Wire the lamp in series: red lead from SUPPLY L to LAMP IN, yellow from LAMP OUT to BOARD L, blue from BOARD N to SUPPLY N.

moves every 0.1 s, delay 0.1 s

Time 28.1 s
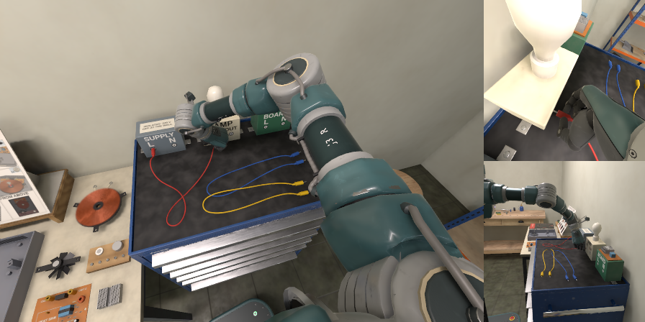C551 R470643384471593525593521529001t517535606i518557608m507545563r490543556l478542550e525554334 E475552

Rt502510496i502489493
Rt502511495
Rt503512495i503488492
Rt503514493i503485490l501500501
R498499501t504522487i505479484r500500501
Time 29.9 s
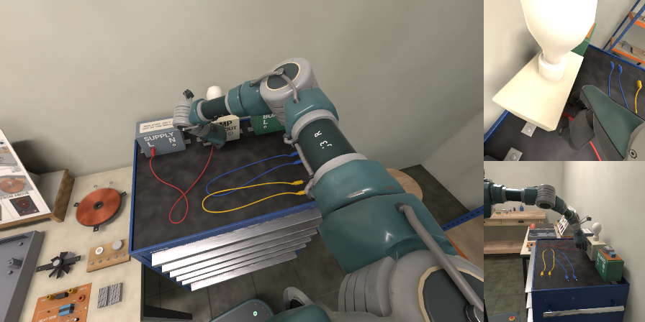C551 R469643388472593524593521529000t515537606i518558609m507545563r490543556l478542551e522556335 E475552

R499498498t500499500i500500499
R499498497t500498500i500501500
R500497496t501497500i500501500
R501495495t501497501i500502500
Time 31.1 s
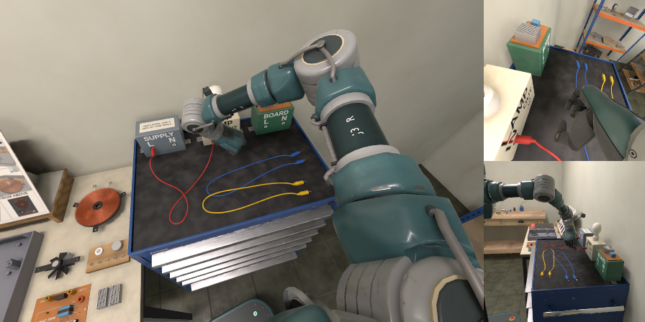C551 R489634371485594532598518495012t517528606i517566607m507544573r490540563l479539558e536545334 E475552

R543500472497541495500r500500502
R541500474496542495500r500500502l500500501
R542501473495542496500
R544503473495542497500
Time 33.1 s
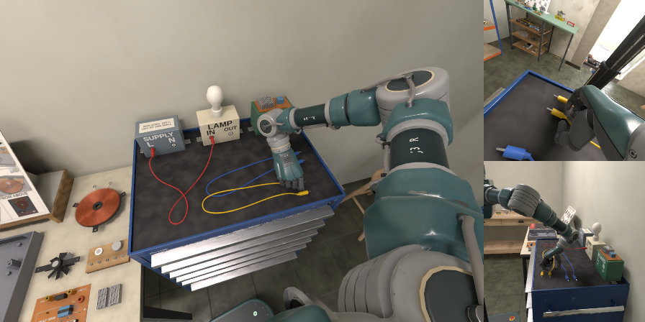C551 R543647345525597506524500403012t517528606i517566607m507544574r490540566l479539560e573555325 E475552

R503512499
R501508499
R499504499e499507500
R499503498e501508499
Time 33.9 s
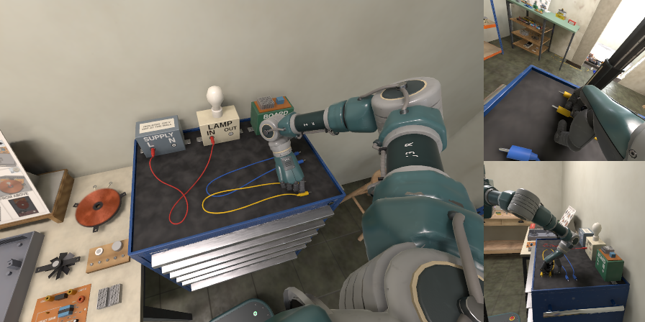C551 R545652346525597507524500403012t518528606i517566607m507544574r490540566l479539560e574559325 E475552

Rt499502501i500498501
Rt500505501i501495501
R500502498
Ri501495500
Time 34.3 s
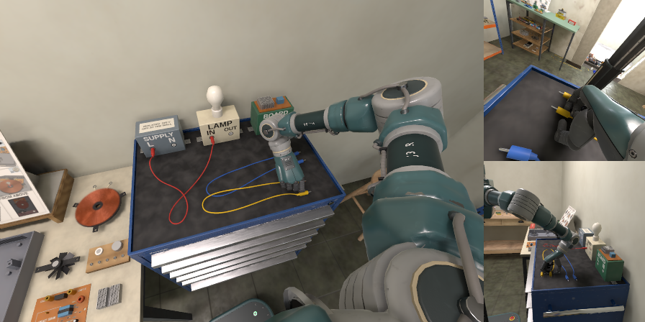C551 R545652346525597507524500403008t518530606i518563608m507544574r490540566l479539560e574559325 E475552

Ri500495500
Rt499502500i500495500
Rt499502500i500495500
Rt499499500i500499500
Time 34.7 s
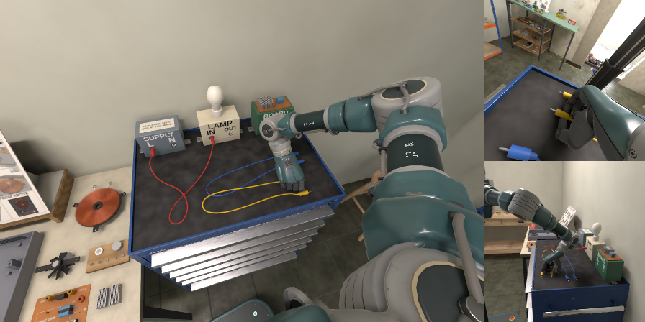C551 R545652346525597506524500403003t518533606i518558608m507544574r490540566l479539560e574559325 E475552

Rt500502499i501497499m500500499l500500499
Rt500505497i501495497m500500497r500500497l500500497
Rt500507497i501494496l501500497
R501501498i501494497m500500497r500500497
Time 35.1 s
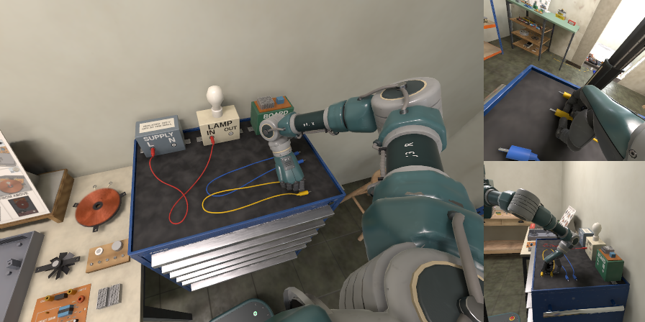C551 R545652346525597506524500403001t518534605i519557607m507544572r490540564l479539558e574559325 E475552

R500499498t500506498i501493497m500500497r500500497l501501498
R500496498m500500497l501500498
R500492498m500500497r500500497l500500498
R500486498t501504498i501495498m500500497r500500497l500500498
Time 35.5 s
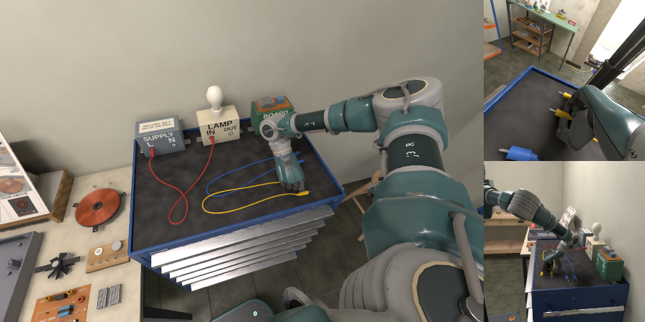C551 R545651345525597506524500403001t518534606i519557607m507544569r491540561l479539555e574559325 E475552

R499484498t500502499i500497499m500500497l500500498
R499489499m500500497r499501498l500501498
R499495499t500502499i501496498m500501498l500501499
Rm500501500r499502500l500501500
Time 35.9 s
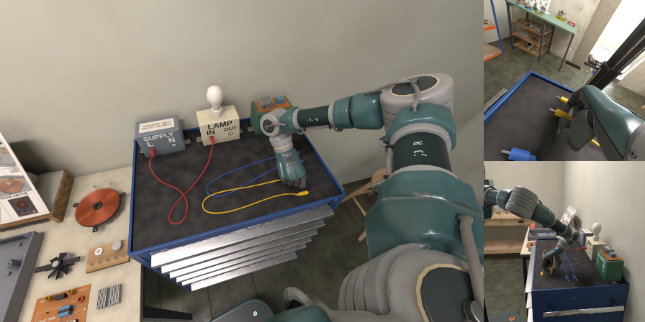C551 R545646345525597506524500403001t518534606i518557608m507544565r490540558l479540552e576557324 E475552

hold
R498498499500499500500t501503498
R489489504499493500500t501504498i501494497m500500499r500501499l500501499
R478479511499485499500r500501498
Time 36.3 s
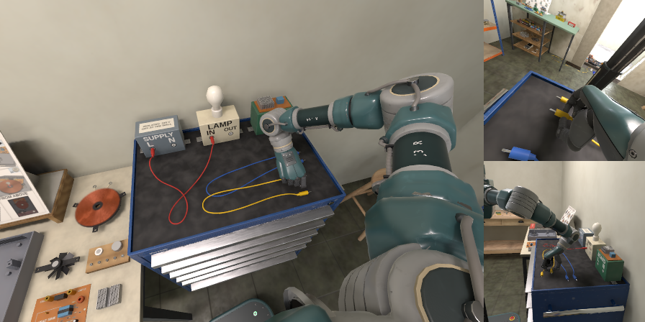C551 R544646345525597506525500403002t518534606i519557608m507545565r490542558l478541553e575556324 E475552

R465470520498475498500t500505498i501493497m500500498
R457468524497468497500r500501499l500500499
R456476525497463497500i501494497
R459488522497460496500t500506497
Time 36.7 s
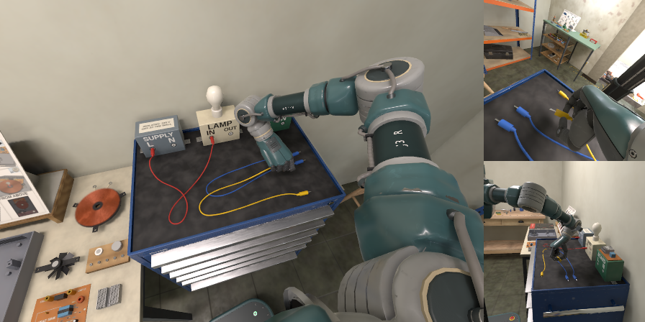C551 R530634354524596512558496419002t518534606i519556608m507545563r490543556l478542551e564553329 E475552

R463496521497459496500e456494510
R464499521498459496500e460493507
R463500521499459496500
R461503522500459495500t501507497i501493496
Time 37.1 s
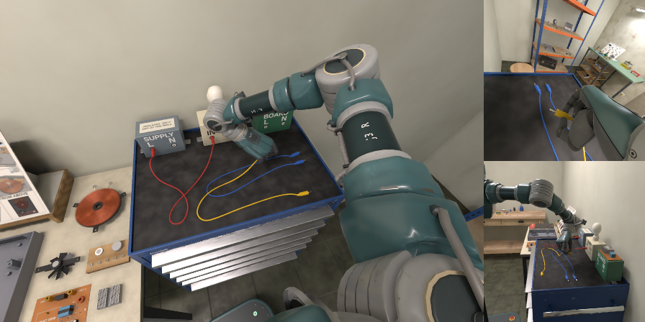C551 R515633364519596521593489464002t518534606i519557608m507545563r490543556l478542551e547550334 E475552

R457511525500462496500t501508496i501492495
R455521527501467496500t501509496i502490495
R461524523501475497500t501511495i502490494
R471520516501483498500t501512494i502489493
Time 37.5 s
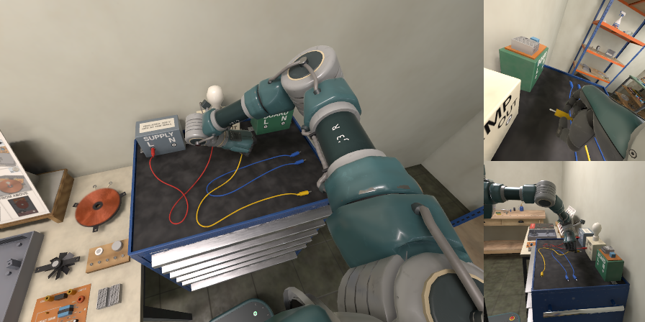C551 R498639375512595530598483513001t518534606i519556608m507545563r490543556l478542551e532551334 E475552

R485511508501492500500t502512494i503488493
hold
R500500499t502508496i502492496r500500499
Rt501505498i501495498m500500499
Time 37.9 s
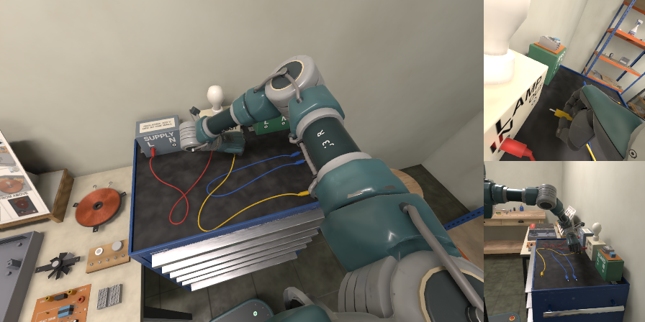C551 R492643378510594531596482523001t518534606i519556608m507545563r490543556l478542551e525555334 E475552

R499500500
R498500509i501494497
R497500518501501500500
R496499519e494513499
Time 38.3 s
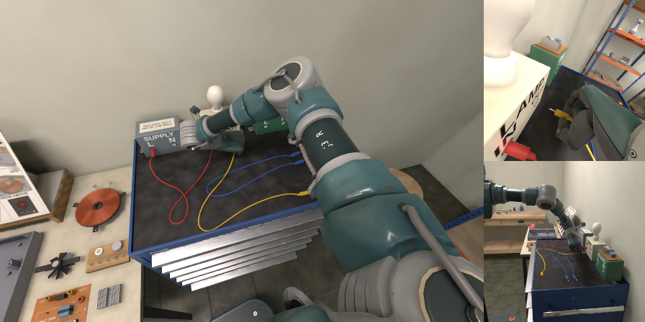C551 R492643381510594532596482523002t519534606i519556608m507545562r490543556l478542551e525555334 E475552

R495499514e496514499
R497499509
R498499506
R498499505
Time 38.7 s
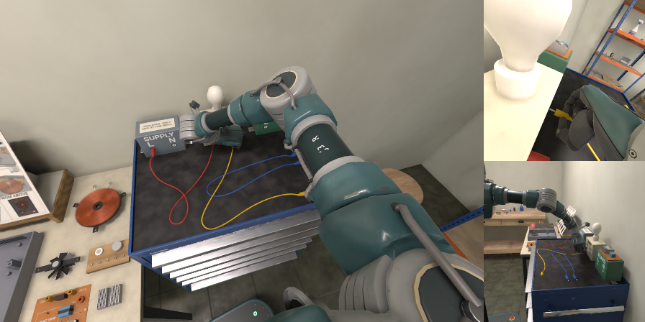C551 R490643387510594532596482522002t519534606i519556608m507545562r490543556l478542551e523559333 E475552

R498499504501500501500
R498499503
Rt501507497i501493496m500500501
Rt501508496i501492495
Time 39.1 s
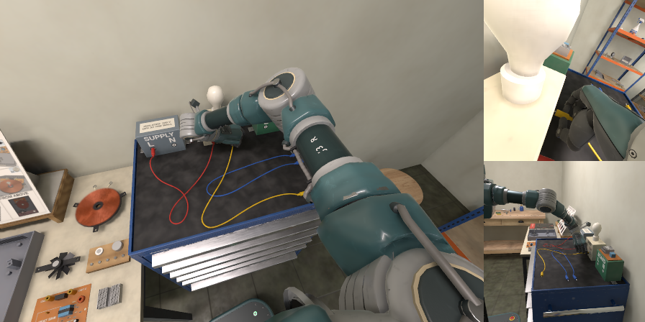C551 R490643389509594533596483522002t518534606i519556608m507545562r490543556l478542551e522560333 E475552

Rt502509495i502490494
Rt502513493i502488492r500500501
R498499501t504520488i504481486m500500501l501500501
R497498502500500499500t504524484i503477481
R495497503t504524484l501500500
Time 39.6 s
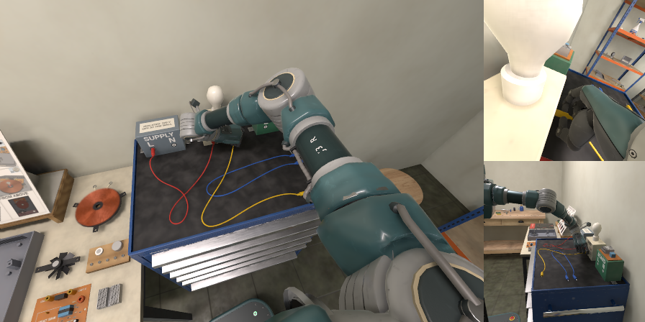C551 R490643389509594533596483522001t518535606i522556608m507545563r490543556l478542551e522560333 E475552

R495497505t504525483i505477482m500500499r500500499
R496498507t504525484
R496497508
R495498510
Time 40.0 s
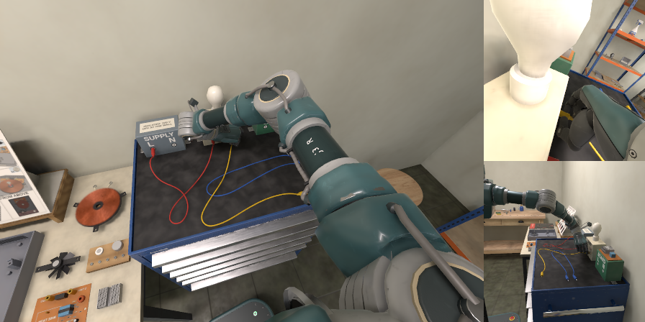C551 R489643391510594532596482522000t517536605i519556608m507545563r490543556l478542551e519561333 E475552

R495498511
R495498508
hold
hold
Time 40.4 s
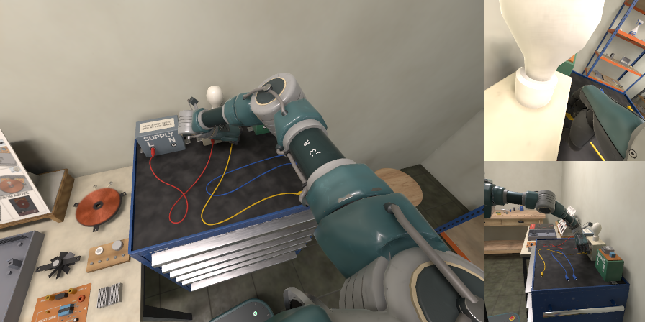C551 R488643393511594532596482521000t515536605i518556608m507545563r490543556l478542551e518562334 E475552

R497497501t504519488i504481487
R498497497t501507497i501492497
R498497496t500499500i500499500
R498497496i500501500
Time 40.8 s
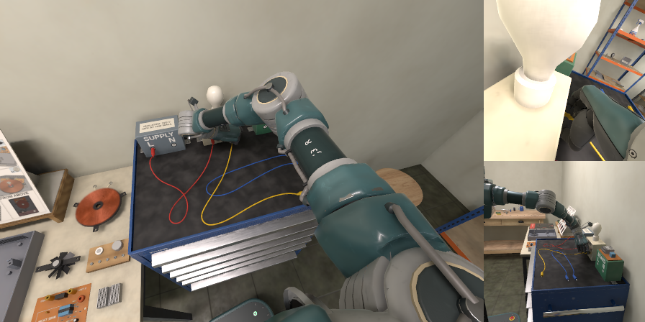C551 R488643392510594533596482522000t515536606i518557608m507545563r490543556l478542551e519561333 E475552

R498495494t500498500i500501499
R498492492t500497500
R500486487t500494500i499505498m500500502r500499501l500499501
R504481482500498501500t501494500i499507498m500499506r500497503l501498503
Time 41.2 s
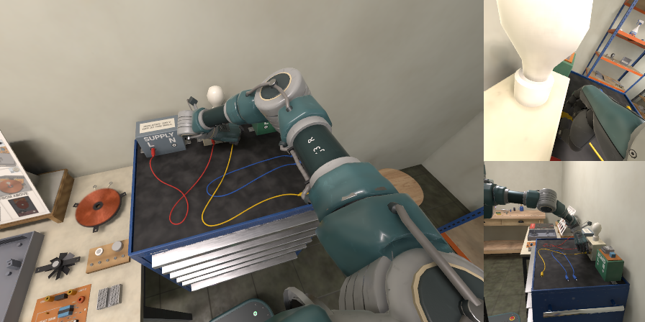C551 R489642390510594533596482522004t515534606i518561609m507545563r490543556l478542551e520559333 E475552

R518482474499491502500t502496500r500498506l500498505
R532487469498484503500i500502500m499500506r500499504
R544494465494478506500m499500506r500500503e579482497
R548497464489474508500r500500502l501500502e593492487
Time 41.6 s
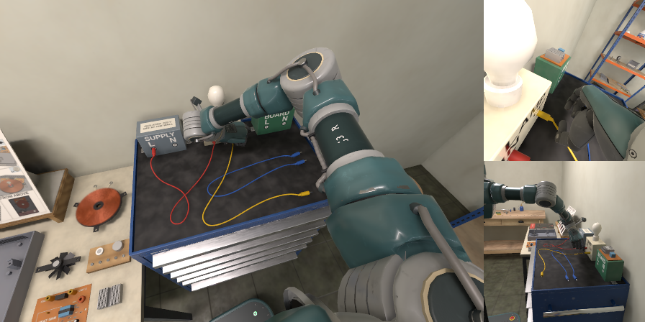C551 R495635381504594533593485533013t517528606i517567607m507544569r490540561l478539556e535550334 E475552

R545499467483472508500r500500502e595501477
R540499471479471506500m500500501r500500502l500500502
R536500473479469502500r500500502l500500502e573502465
R536500472483466499500r500500502e565505461
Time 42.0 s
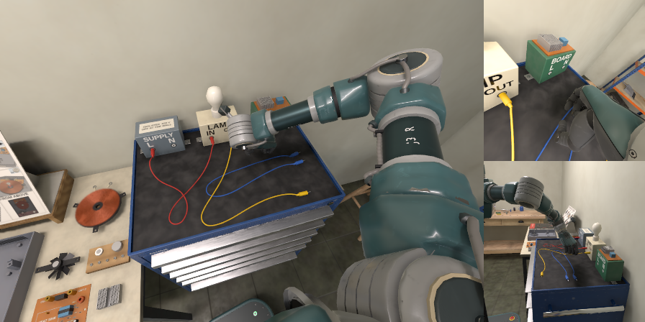C551 R512635368485598511575504567012t517528606i518566608m506544573r490540563l479539558e570548327 E475552

R540500471490464498500r500500502e565511452
R543500469496462499500e566512441
R547504467499463501500
R548507465500464503500
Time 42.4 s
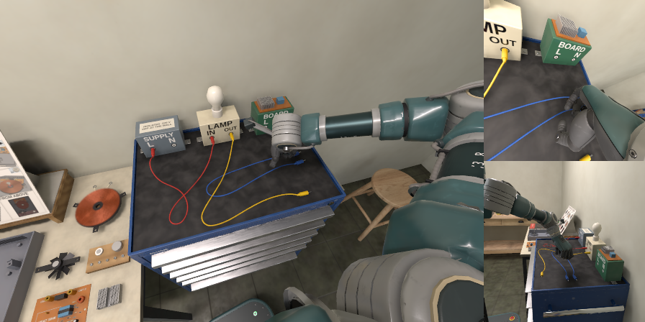C551 R528634356488599488534515593012t517528606i518566608m506544574r490540566l479539559e597551308 E475552

R549515465498470508500
R548523465495476514500
R541523471495484514500e520499445
R531518479497489509500
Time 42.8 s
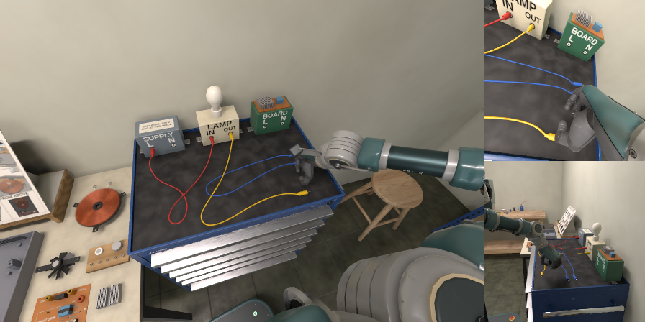C551 R547640343484597480491519598012t517528606i518566608m506544574r490540566l479539559e615557278 E475552

R517510488499493503500
R506504495
hold
hold
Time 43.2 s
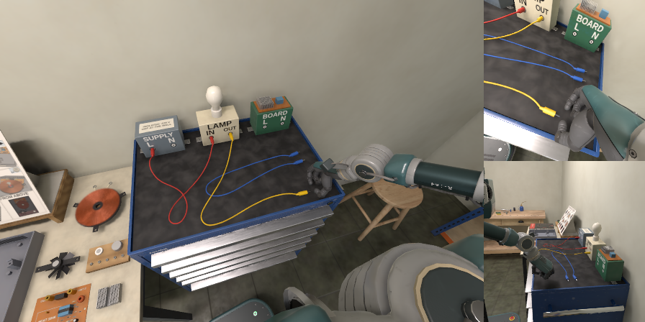C551 R556645337479595476479520596012t517528606i518566608m506544574r490540566l479539559e617555269 E475552

R499500499
hold
hold
R498501499
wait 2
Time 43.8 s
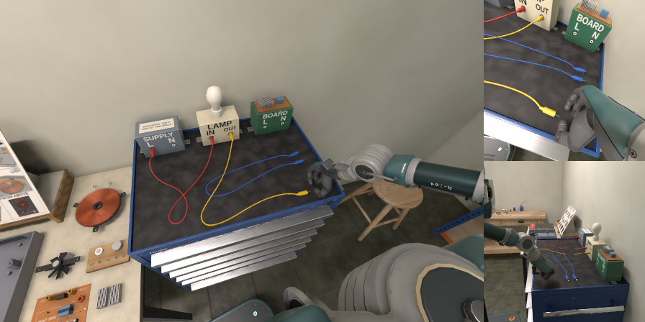C551 R556645337479595475479520596012t517528606i518566608m506544574r490540566l479539559e617555269 E475552

hold
R497496497501509499500
R494492496502519496500
R492489495502526490500
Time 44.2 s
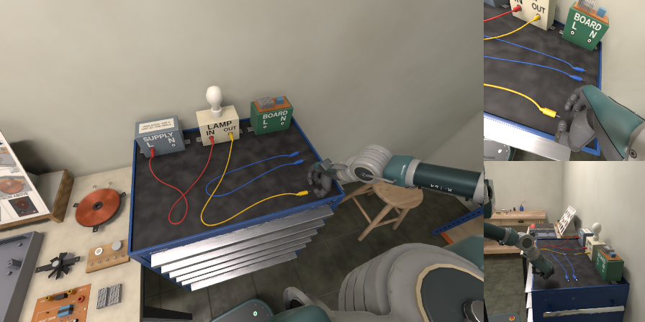C551 R555645336478595478486520597012t517528606i518566608m506544574r490540566l479539559e617555268 E475552

R491487496502530484500
R491488498501535486500
R491489498501538492500
R492493497500540497500
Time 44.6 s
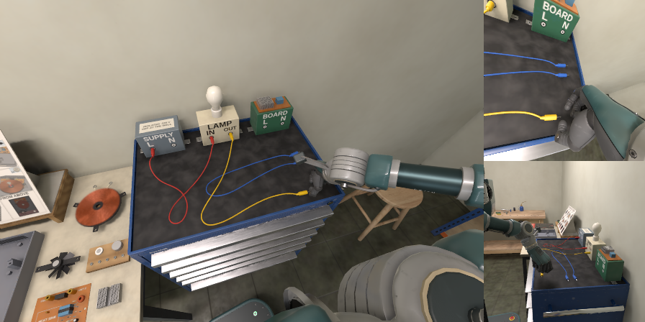C551 R553640336487598487532517593012t517528606i518566608m506544574r490540566l479539559e616556274 E475552

R492496496500541499500
R492498496502541500500
R493499496505541500500
R493500496509539499500
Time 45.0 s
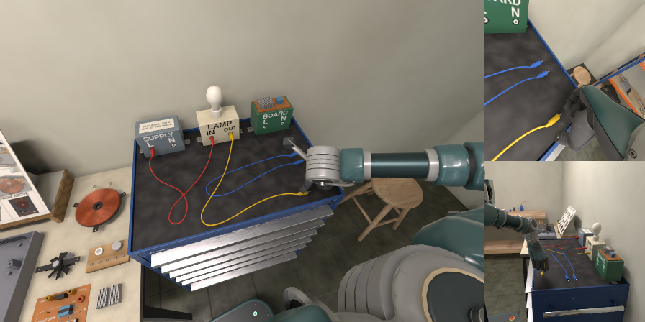C551 R550639335482598498577515562012t517528606i518566608m506544574r490540566l479539559e610556289 E475552

R493500496513538498500
R493500496513538496500
R493500497511539494500
R492499498506540493500e464501538
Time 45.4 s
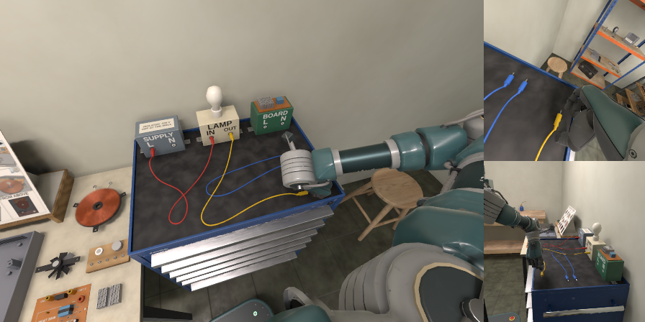C551 R548639335491597521599506515012t517528606i518566608m506544574r490540566l479539559e600556304 E475552

R492499498502540494500e465499532
R492498498500541495500
R493499497499541496500
R492501497498541497500
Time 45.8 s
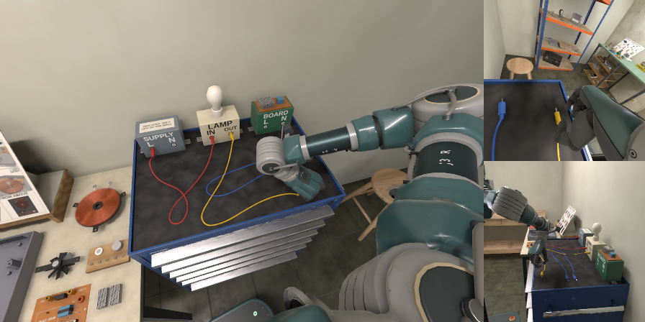C551 R546638334512597523591498459012t517528606i518566608m506544574r490540566l479539559e586557317 E475552

R492503498498541497500
R490506498497541497500
R489509497497540498500e489507506
R489510497497534499500
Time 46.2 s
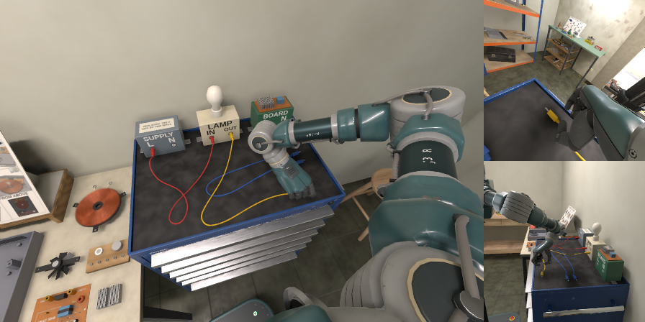C551 R543640333526596508554492416012t517528606i518566608m506544574r490540566l479539559e580560321 E475552

R492508497498525499500
R495505497499514500500
R498501498500506500500
hold
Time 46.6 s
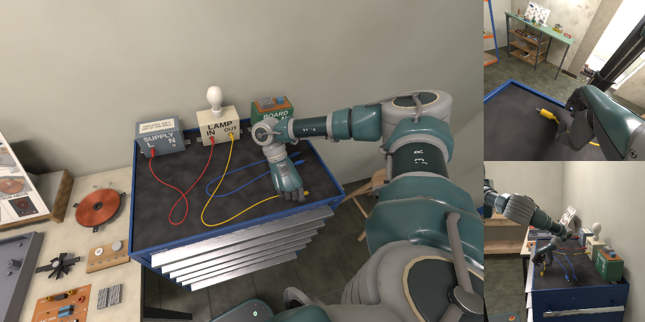C551 R540644332527596497525489404012t517528606i518566608m506544574r490540566l479539559e578563322 E475552

hold
hold
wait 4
R505501500
R511503502
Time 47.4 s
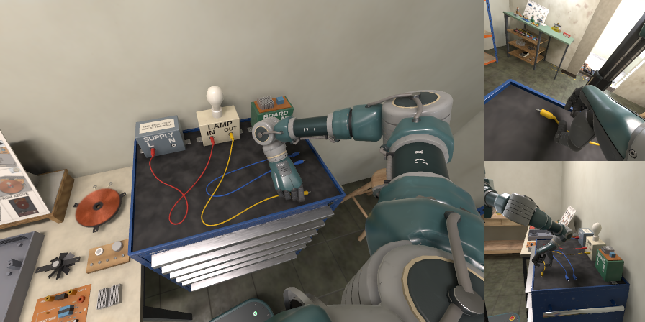C551 R540644332527596497525490404012t517528606i518566608m506544574r490540566l479539559e578563322 E475552

R516505504
R516507505
R513511504
R508514502
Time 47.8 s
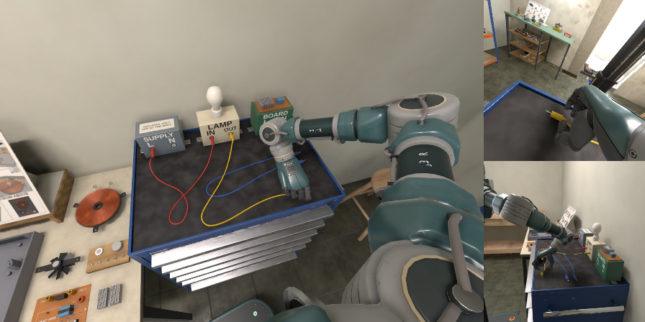C551 R546646334527596497525489404012t517528606i518566608m506544574r490540566l479539559e580563321 E475552

R503512500
R500508499
R499505498
R499503498
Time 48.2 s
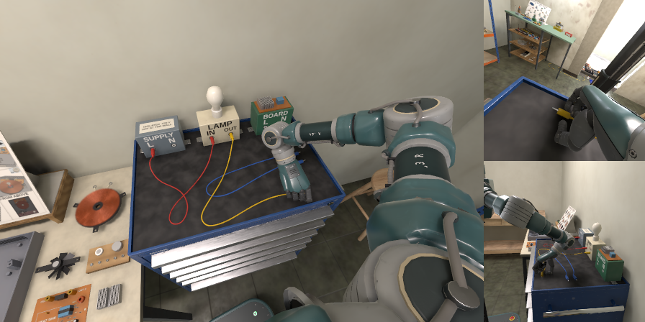C551 R548651335528596497525489404012t517528606i518566608m506544574r490540566l479539559e580565321 E475552

R500501499
R500501499t500500501
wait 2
R501500499t500499501
R503500499t500499502
R504500500
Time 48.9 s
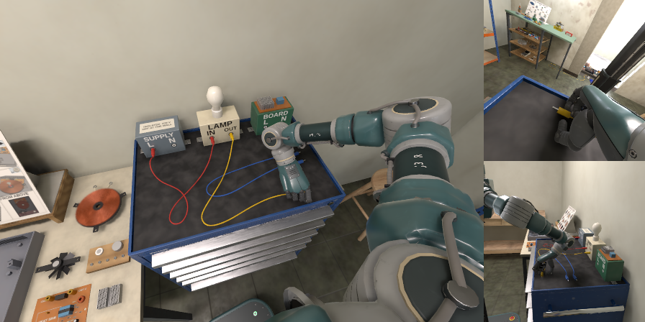C551 R548652335527596497525490404011t517529606i518566608m506544574r490540566l479539559e580565321 E475552

R504500500t501498502
hold
R501501499
hold
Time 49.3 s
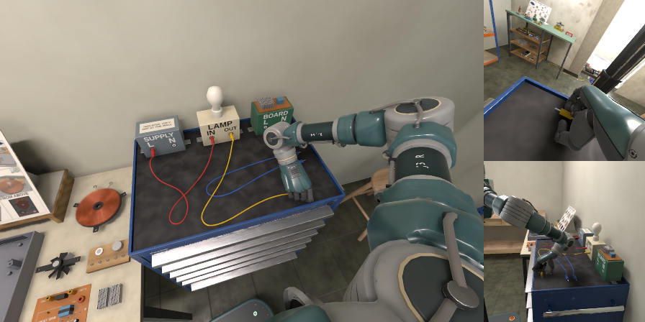C551 R549651336527596497525490404011t517529606i518566608m506544574r490540566l479539559e580565321 E475552

hold
Rt500504500i500495500
hold
Rt500504500i500495500
R500501498i501495500
Ri501495500
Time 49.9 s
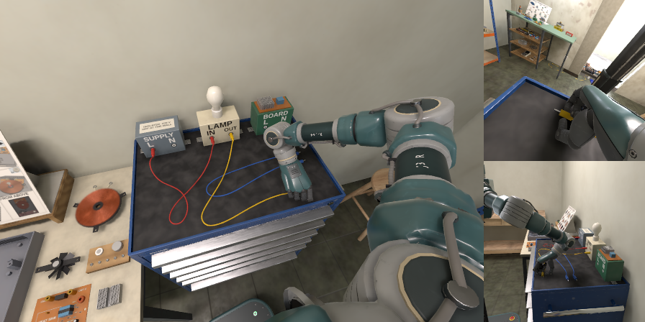C551 R549652336527596497525490404006t518532606i518562608m506544574r490540566l479539559e580565320 E475552

Rt500502500i501495500
Rt500503501i500497500
Rt500500499i500498499
Rt500502498i500496497m500500499r500500498l500500499
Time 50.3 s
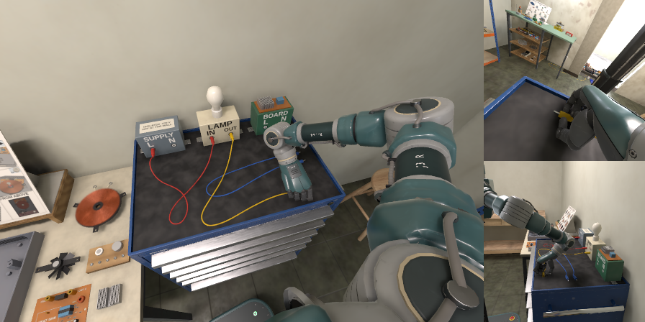C551 R549652336527596497525490404002t518534606i519558609m506544574r490540566l479539559e580565320 E475552

Rt500505497i501493496m500500497r500500497l501500497
Rt500506497
R499499498t500505498m500500497r500500497l501501497
R499496498t500504499m500500497r500500497
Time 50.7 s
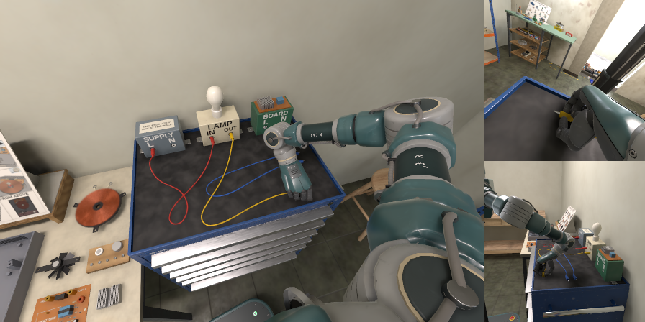C551 R549652336527596497525490404001t518534605i519557607m506544571r490540563l479539557e580565320 E475552

R499493498t500502500i501497499m500500497r500500497l500500498
R499488499m500500497r500500497l500500498
R500485499m500500497
R500486499r499501498l500501499
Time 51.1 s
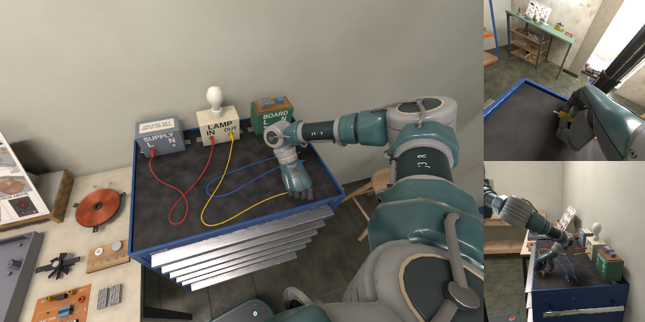C551 R549649335527596497525490404001t518534606i519557608m506544568r491540560l479540554e581564320 E475552

hold
hold
hold
R495489508501493500500t500504498i500496498m500501499r500501499
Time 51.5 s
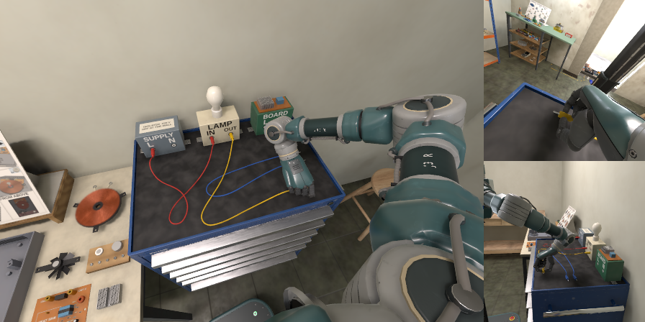C551 R549646336527596497525490404001t518534606i519557608m506544566r490541558l478541553e582563320 E475552

R490478520503485501500i500495497l500501499
R483470532505475503500t501505497m500501498
R481470538505468504500t501506497i501494497r500501498l500501498e484485511
R481478539505463504500e485484510
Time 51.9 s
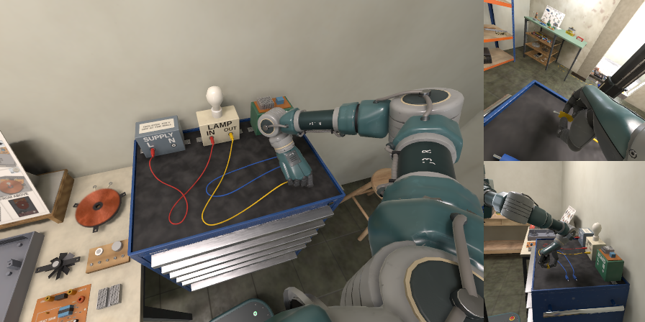C551 R546639343525597505543494410002t517534606i518557608m506545564r490542558l478542552e579560322 E475552

R484489536506461505500m500500499r500501499
R486498533505461506500t500507497i501493497
R486499533504461507500t500506497
R486500533503461508500t501507496i502492496
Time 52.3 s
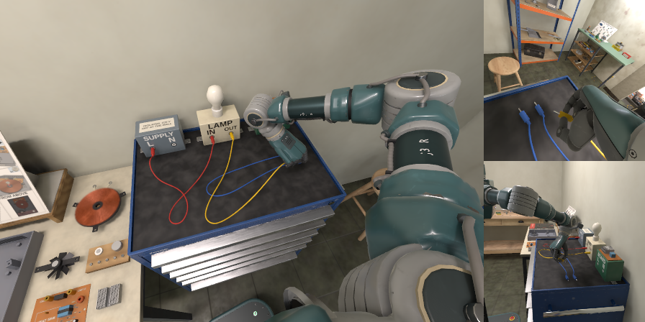C551 R539633359510597522583504444001t518534606i518557608m506545563r490543556l478542551e575555324 E475552

R485502534502461508500t501509496i502491495
R483512539501463508500t501510495i502490494
R482522544500466507500t501511495i501489494
R484525539499474506500t501512494i502488493e488507506
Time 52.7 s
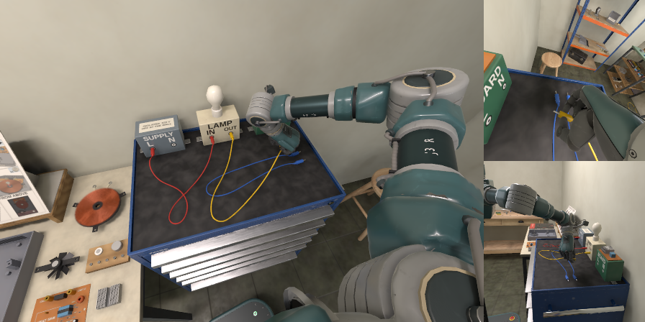C551 R531634375487596524599515495001t518534606i519556608m506545563r490543556l478542551e576554324 E475552

R488521528500483504500
R493512514501492502500
R497505503501497501500
Rt501510495i502490494
